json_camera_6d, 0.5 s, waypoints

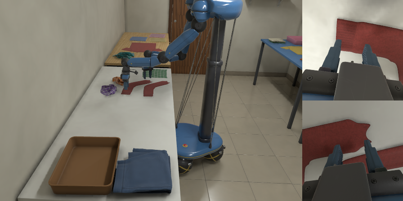R -35 -223 2413, -2 89 45, 90 -18 39, 47. L -214 -116 2196, -2 89 46, 10 -45 89, 46. Base. Camera 950, 2 -89 -45
{"right": {"position": [-0.035, -0.223, 2.413], "rotation": [-0.430, -0.418, 0.800, 0.903, -0.179, 0.392], "gripper": 0.047}, "left": {"position": [-0.214, -0.116, 2.196], "rotation": [-0.994, -0.063, 0.085, 0.104, -0.451, 0.886], "gripper": 0.046}, "base": [0.000, 0.000, 0.000]}

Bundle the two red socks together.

{"right": {"position": [-0.036, -0.190, 2.429], "rotation": [-0.430, -0.418, 0.800, 0.903, -0.179, 0.391], "gripper": 0.047}, "left": {"position": [-0.214, -0.083, 2.212], "rotation": [-0.994, -0.063, 0.085, 0.104, -0.451, 0.886], "gripper": 0.046}, "base": [0.000, 0.000, 0.000]}
